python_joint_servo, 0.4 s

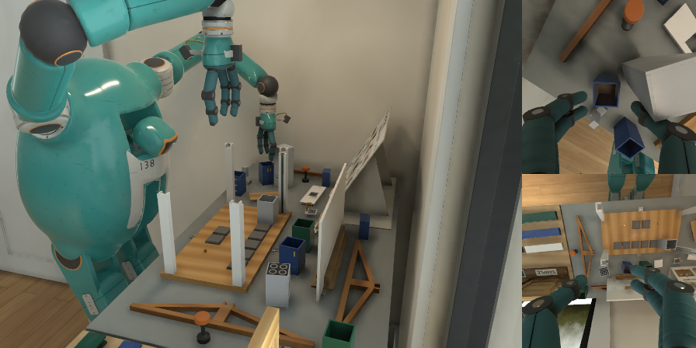R joints 120 64 -78 97 -60 100 152, 409 -160 386, 0 0 -100, 0 100 0, 61, tips 0 -40 146, 12 39 147, -12 39 147. L joints 86 107 -100 119 -84 64 -28, 314 453 101, -1 0 -100, 58 -81 -1, 61, tips 0 40 145, 12 -38 146, -12 -38 146. Torso joints 487. Base. Camera 759 -970 584, -29 89 -35, 95 31 -1
right.servo_j([2.090, 1.121, -1.369, 1.701, -1.045, 1.753, 2.648])
right.gripper.move(0.061)
right.move_thumb(0.000, -0.040, 0.146)
right.move_index(0.012, 0.039, 0.147)
right.move_middle(-0.012, 0.039, 0.147)
left.servo_j([1.500, 1.863, -1.751, 2.073, -1.469, 1.113, -0.488])
left.gripper.move(0.061)
left.move_thumb(0.000, 0.040, 0.145)
left.move_index(0.012, -0.038, 0.146)
left.move_middle(-0.012, -0.038, 0.146)
torso.move(0.487)
base.move(0.000, 0.000, 0.000)

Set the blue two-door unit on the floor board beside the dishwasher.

right.gripper.move(0.062)
left.servo_j([1.488, 1.856, -1.757, 2.070, -1.478, 1.097, -0.487])
left.move_thumb(0.000, 0.039, 0.145)
